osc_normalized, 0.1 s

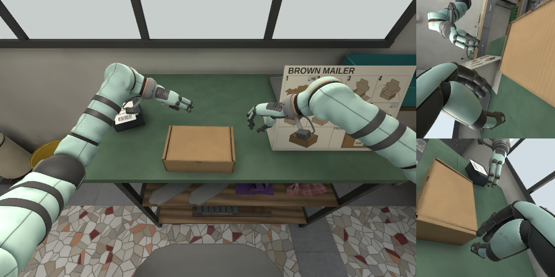R 475 -145 1002, 9 13 -99, 54 83 16, 11, tips 13 28 104, 18 50 105, 3 52 105. L 577 88 986, 37 -40 -84, 36 89 -26, 37, tips 13 -15 105, 18 -64 105, 3 -64 105. Base. Head 0 47. Camera 115 -1 1407, 62 0 -79, 0 -100 0

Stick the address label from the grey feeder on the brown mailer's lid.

[0.043, -0.024, -0.020, -0.027, 0.012, 0.123, 0.75, 0.000, 0.000, 0.000, 0.000, 0.000, 0.000, 0.000, 0.000, 0.000, -0.006, 0.039, 0.011, 0.061, -0.061, -0.017, 0.08, 0.000, 0.000, 0.000, 0.000, 0.000, 0.000, 0.000, 0.000, 0.000, 0.000, 0.000, 0.000, 0.000, 0.000]
